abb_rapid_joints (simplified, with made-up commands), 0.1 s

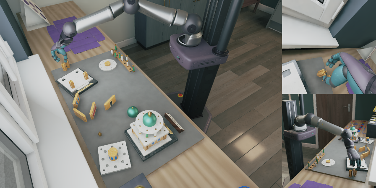R joints 24 75 47 40 -74 48 47, 818 -154 93, 0 0 -100, 87 -49 0, 34, tips 15 22 125, 24 71 126, 6 71 125, -10 40 66, -22 39 59. Torso joints 656. Base. Camera 603 901 798, -18 -66 -73, -96 27 -1
MoveAbsJ [24.2,75.4,47.4,39.6,-73.9,48.1,46.7], v10, fine, tool0;
g_MoveTo 33.9;
Set_thumb [15.0,22.3,124.6];
Set_index [23.7,71.1,125.6];
Set_middle [6.2,71.3,125.4];
Set_ring [-10.0,40.5,65.6];
Set_little [-21.6,39.3,59.1];
Set_torso [655.9];
Set_base [0.0,0.0,0.0];

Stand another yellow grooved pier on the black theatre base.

MoveAbsJ [24.0,76.4,46.9,39.5,-74.2,47.1,47.3], v40, fine, tool0;
g_MoveTo 25.9;
Set_thumb [15.0,28.3,124.6];
Set_index [23.7,65.1,125.6];
Set_middle [6.1,66.3,125.4];
Set_ring [-10.0,40.6,65.7];
Set_little [-21.4,39.3,59.1];
